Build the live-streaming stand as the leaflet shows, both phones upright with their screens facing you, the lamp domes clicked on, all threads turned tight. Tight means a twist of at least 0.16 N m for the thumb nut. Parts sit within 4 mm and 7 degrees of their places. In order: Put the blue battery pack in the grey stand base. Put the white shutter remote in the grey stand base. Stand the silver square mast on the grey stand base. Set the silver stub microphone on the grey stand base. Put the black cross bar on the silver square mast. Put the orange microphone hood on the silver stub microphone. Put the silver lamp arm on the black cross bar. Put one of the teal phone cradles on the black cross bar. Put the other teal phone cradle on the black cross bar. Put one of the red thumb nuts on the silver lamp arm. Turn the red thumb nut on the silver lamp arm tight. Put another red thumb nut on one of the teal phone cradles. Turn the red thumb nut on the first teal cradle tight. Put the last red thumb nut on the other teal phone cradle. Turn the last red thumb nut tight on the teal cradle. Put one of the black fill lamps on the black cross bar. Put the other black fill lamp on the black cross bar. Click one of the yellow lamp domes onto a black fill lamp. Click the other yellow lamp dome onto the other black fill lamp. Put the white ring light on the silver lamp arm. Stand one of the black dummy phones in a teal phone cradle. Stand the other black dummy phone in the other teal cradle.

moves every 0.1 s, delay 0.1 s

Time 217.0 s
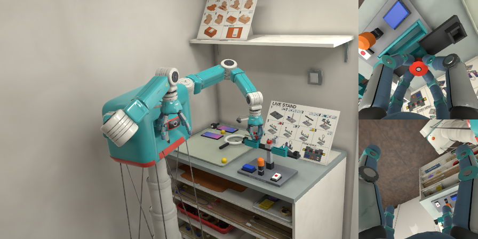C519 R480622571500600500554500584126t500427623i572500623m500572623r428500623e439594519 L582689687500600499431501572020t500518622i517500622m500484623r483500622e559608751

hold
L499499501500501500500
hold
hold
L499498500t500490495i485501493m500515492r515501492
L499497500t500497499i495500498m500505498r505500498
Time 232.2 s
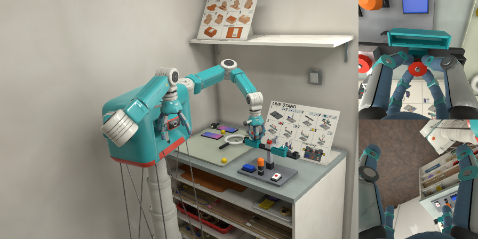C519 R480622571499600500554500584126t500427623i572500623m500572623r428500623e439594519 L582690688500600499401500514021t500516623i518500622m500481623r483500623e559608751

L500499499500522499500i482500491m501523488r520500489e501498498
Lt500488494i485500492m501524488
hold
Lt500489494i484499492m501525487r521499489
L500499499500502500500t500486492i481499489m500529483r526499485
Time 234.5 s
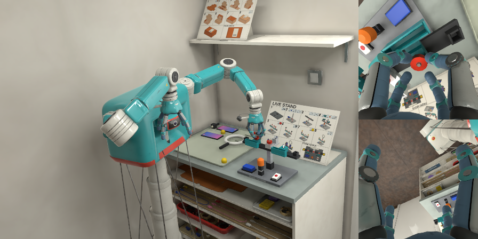C519 R480622571500600500554500584126t500427623i572500623m500572623r428500623e439594519 L583686687500600499422501562034t500523623i522500623m500476623r476500623e559607752

Lt500501500
Li501500500
hold
L500498500
R499501500e502505500
R499504500e503510500 Le499501500
R500508501e504513500 L499498501e498504501
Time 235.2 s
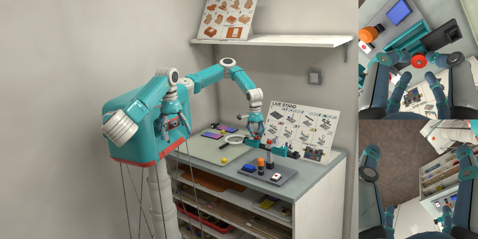C519 R480623571500600500554500584126t500427623i572500623m500572623r428500623e439595519 L583685687500600499422501562035t500524623i524500623m500476623r476500623e558606752

R500510501e504515500 L499497500e497507502
R499513501e503518500 Le497509502
R499516500e502520499 Le497511502
R499517500e502522499 Le497512503
R499518500e503522500 Le497513503
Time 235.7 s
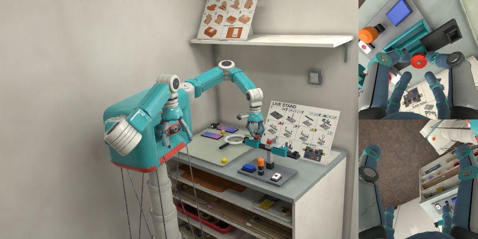C519 R480630571499600500554500584126t500427623i572500623m500572623r428500623e441604518 L583685687500600499422501562035t500524623i524500623m500476623r476500623e557610753

R499519501e502522499 Le497513502
R499518501e502521500 Le497513502
R499517500e502521500 Le497514502
R500515500e502519500 Le498513502
R500513501e502516500 Le498511501
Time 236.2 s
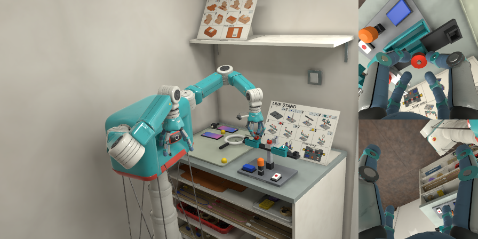C519 R480641571500600500554500584126t500427623i572500623m500572623r428500623e442616518 L583685687500600499422501562035t500524623i524500623m500476623r476500623e555618754

R499510501e502513500 L500499500e499508500
R499507500e501510500 L499500500e500506500
R499503500e501506500 Le500504500
hold
hold
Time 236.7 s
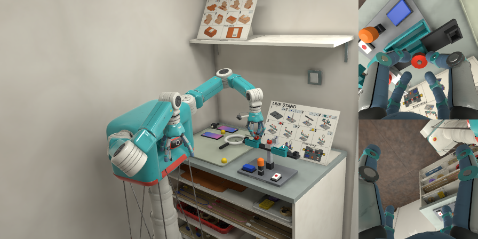C519 R480646571500600500554500584126t500427623i572500623m500572623r428500623e443622518 L582685687500600499422501562035t500524623i524500623m500476623r476500623e554622755

hold
hold
L502494512500495502500t500506500i506500500m500494500r494500500
L505491526500489504500
L506496541500481507500
L507504552501475509500
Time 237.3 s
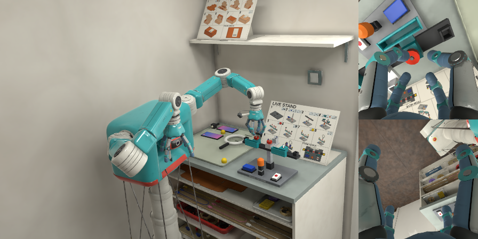C519 R480646571500600500554500584126t500427623i572500623m500572623r428500623e443622518 L584683693497600499417498556043t500528623i528500623m500472623r473500623e552621758

L506511556501471510500
L504516556501469510500
L503519554501468508500
L503521553502467507500
L502522552503467506500
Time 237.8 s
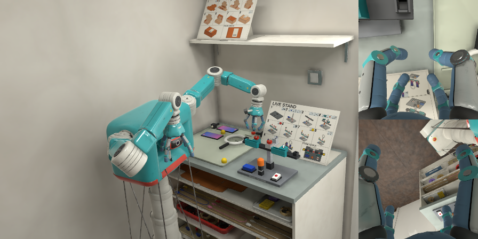C519 R480646571500600500554500584126t500427623i572500623m500572623r428500623e443622518 L586690721482598494402482505046t500530623i530500623m500470623r470500623e540620768

L502522552503466505500
L503522551504466503500
L503523551505467502500
L504523551505467501500
L506522551506467499500
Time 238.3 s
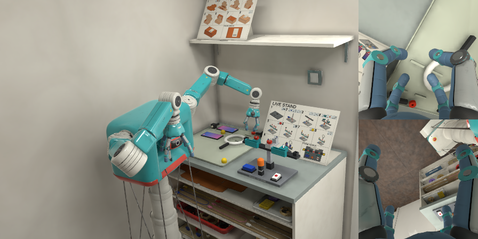C519 R480646571500600500554500584126t500427623i572500623m500572623r428500623e443622518 L587703749479597486420475445046t500530623i530500623m500470623r470500623e534620771

L508521551508468497500
L510520551508470496500
L512519551509471495500
L515519550509473494500
L516518544509477493500
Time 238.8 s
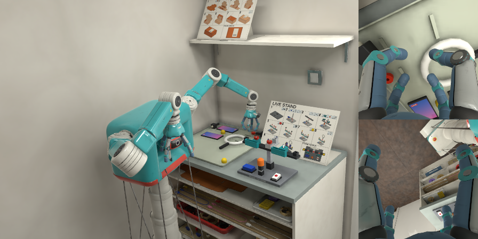C519 R480646571500600500554500584126t500427623i572500623m500572623r428500623e443622518 L592715777491599490466488407046t500530623i530500623m500470623r470500623e537623771

L515516538508481494500
L512515527505487495500e516516492
L508514517503493497500e512514493
L505507507
L500503503501499500500
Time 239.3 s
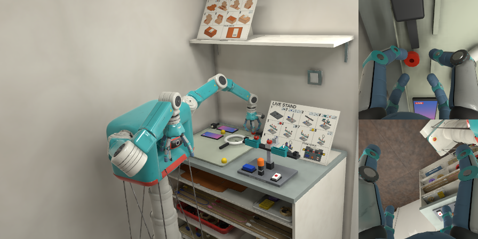C519 R480646571500600500554500584126t500427623i572500623m500572623r428500623e443622518 L600725795502600500496501400046t500530623i530500623m500470623r470500623e544632768

hold
hold
hold
hold
L498500500499500500500
L497503499499499501500
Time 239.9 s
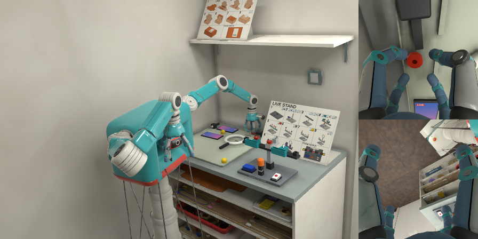C519 R480646571500600500554500584126t500427623i572500623m500572623r428500623e443622518 L600726796501600501497501400046t500530623i530500623m500470623r470500623e545633768

L498506499499499501500
L499508500
L500507501
L500505500
L500502500
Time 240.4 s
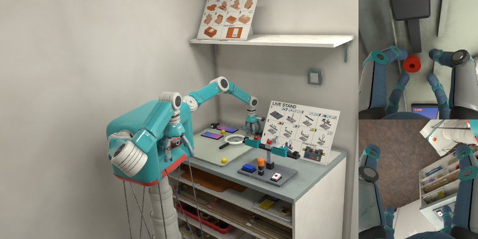C519 R480646571500600500554500584126t500427623i572500623m500572623r428500623e443622518 L599729796500600500498500400046t500530623i530500623m500470623r470500623e546636767

hold
hold
L499499500t500496500i496500500m500504500r504500500
Lt500495500i495500500m500505500
Lr504500500
Lt500495500i495500500m500505500r504500500
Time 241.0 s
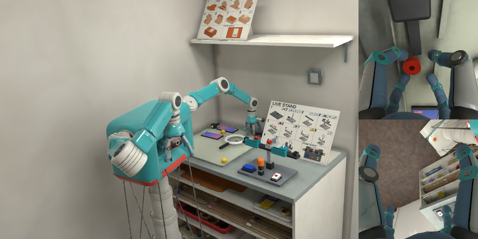C519 R480646571500600500554500584126t500427623i572500623m500572623r428500623e443622518 L599730796501600500498500400041t500527623i527500623m500473623r473500623e546636767

Lt500495500i495500500m500505500r504500500
Lt500495500i495500500m500505500r504500500
Lt500495500i501500500m500499500r504500500
Lt500495500i501500500m500499500r504500500
Lt500495500r504500500
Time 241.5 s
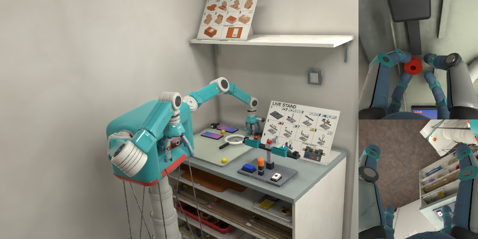C519 R480646571500600500554500584126t500427623i572500623m500572623r428500623e443622518 L599730796501600500498500400030t500520623i523500624m500477624r478500623e546636767

Lt500495500r504500500
Lt500495500r505500500
Lt500495500r505500500
Lt500495500r505500500
Lt500495500r505500500
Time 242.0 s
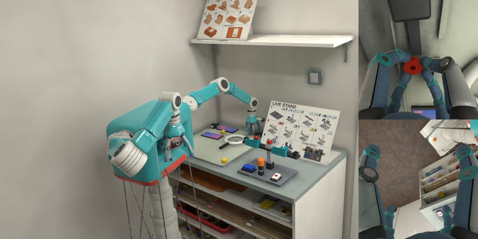C519 R480646571500600500554500584126t500427623i572500623m500572623r428500623e443622518 L599730796501600500498500400023t500512623i524500623m500476623r484500623e546636767

Lt500501500r505500500
Lr505500500
Lr505500500
Lt500498499i498500499m500503499r501500499
Lt500493497i490500496m500510496r508500495
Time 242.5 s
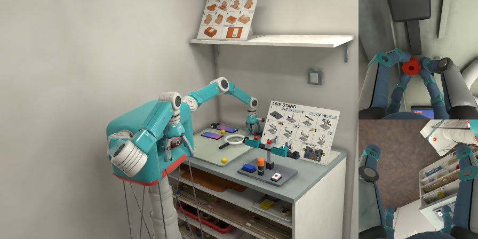C519 R480646571500600500554500584126t500427623i572500623m500572623r428500623e443622518 L599730796501600500498500400024t500512623i525500624m500475624r490500624e546636767

Lt500488494i483500493m500517493r515500491
Lt500487493i479500491m500521491r519500488
Lm500520491r517500489
Lt500490494i479500491
L500495500i479500490
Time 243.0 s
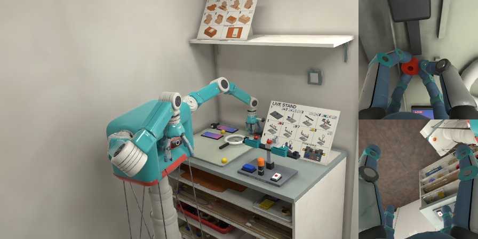C519 R480646571500600500554500584126t500427623i572500623m500572623r428500623e443622518 L599730796501600500498500400017t500507622i523500623m500477623r493500622e546636767

L500491500
L499486501m500520490
L499483500
L500487500
hold
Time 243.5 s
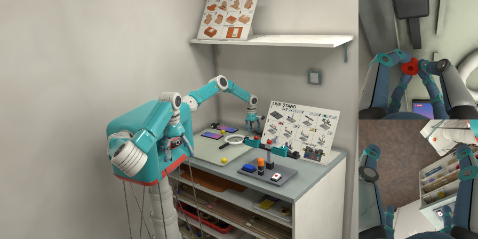C519 R480646571500600500554500584126t500427623i572500623m500572623r428500623e443622518 L599725796501600500498500400017t500507622i523500623m500477623r493500622e544633768

hold
Li479499490r515499491
L498498499
L492493491498504501500
L487485481496509503500
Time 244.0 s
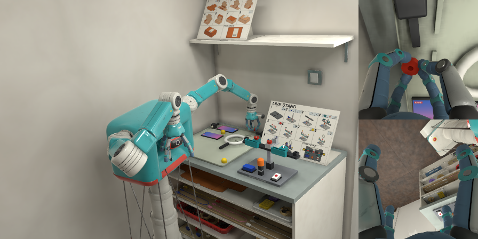C519 R480646571500600500554500584126t500427623i572500623m500572623r428500623e443622518 L599724795500600500497500400017t500507622i523500623m500477623r493500622e544632768

L484478466494514504500
L484474454492518505500i479499489m501520490r515499490
L488472446492520504500i479499489m501520490r515499490
L493472443493521503500i479499490m501520490r515499490
L497472441494521503500i480499490m501520490r515499490
